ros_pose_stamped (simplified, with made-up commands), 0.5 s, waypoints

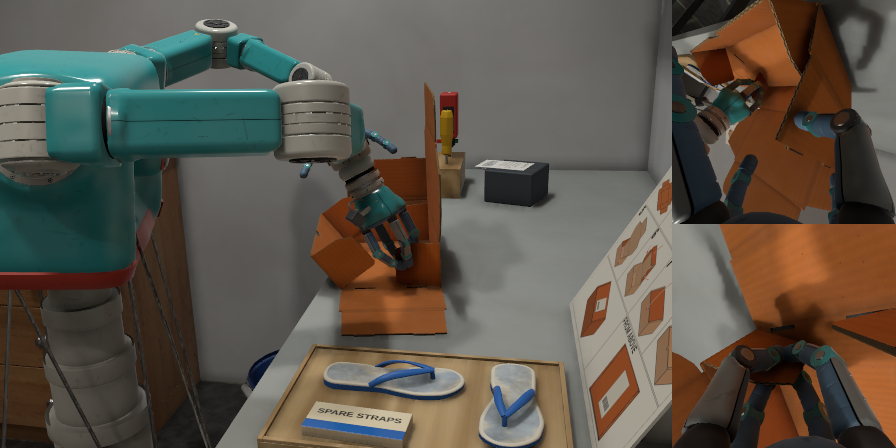R 530 -56 41, 41 -23 -88, -20 92 -33, 1, tips 0 -7 122, 7 0 122, 0 7 123, -7 0 122. L 484 181 155, 29 -71 -64, 1 67 -74, 57, tips 0 22 122, 98 0 107, 0 -48 123, -81 0 119. Base. Camera 310 -1129 447, 10 95 -30, 99 -11 -4
right_pose: {position: {x: 0.5300, y: -0.0560, z: 0.0410}, orientation: {x: -0.133, y: 0.961, z: -0.147, w: 0.193}}
right_gripper: {position: 0.0007}
right_thumb: {thumb_x: 0.0000, thumb_y: -0.0069, thumb_z: 0.1220}
right_index: {index_x: 0.0075, index_y: 0.0000, index_z: 0.1218}
right_middle: {middle_x: 0.0000, middle_y: 0.0072, middle_z: 0.1226}
right_ring: {ring_x: -0.0066, ring_y: 0.0000, ring_z: 0.1220}
left_pose: {position: {x: 0.4842, y: 0.1808, z: 0.1553}, orientation: {x: -0.056, y: 0.905, z: -0.400, w: 0.138}}
left_gripper: {position: 0.0567}
left_thumb: {thumb_x: 0.0000, thumb_y: 0.0221, thumb_z: 0.1215}
left_index: {index_x: 0.0977, index_y: 0.0000, index_z: 0.1069}
left_middle: {middle_x: 0.0000, middle_y: -0.0480, middle_z: 0.1230}
left_ring: {ring_x: -0.0805, ring_y: 0.0000, ring_z: 0.1191}
base: {forward: 0.0000, left: 0.0000, turn_left: 0.000}

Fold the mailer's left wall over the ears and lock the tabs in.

right_pose: {position: {x: 0.5283, y: -0.0562, z: 0.0309}, orientation: {x: -0.139, y: 0.963, z: -0.145, w: 0.178}}
right_gripper: {position: 0.0000}
right_thumb: {thumb_x: 0.0000, thumb_y: 0.0171, thumb_z: 0.1033}
right_index: {index_x: -0.0235, index_y: 0.0000, index_z: 0.0939}
right_middle: {middle_x: 0.0000, middle_y: -0.0265, middle_z: 0.0918}
right_ring: {ring_x: 0.0254, ring_y: 0.0000, ring_z: 0.0930}
left_pose: {position: {x: 0.4850, y: 0.1843, z: 0.1549}, orientation: {x: -0.083, y: 0.900, z: -0.397, w: 0.161}}
left_gripper: {position: 0.0591}
left_thumb: {thumb_x: 0.0000, thumb_y: 0.0232, thumb_z: 0.1255}
left_index: {index_x: 0.0972, index_y: 0.0000, index_z: 0.1070}
left_middle: {middle_x: 0.0000, middle_y: -0.0476, middle_z: 0.1230}
left_ring: {ring_x: -0.0801, ring_y: 0.0000, ring_z: 0.1191}
base: {forward: -0.0001, left: 0.0000, turn_left: 0.000}
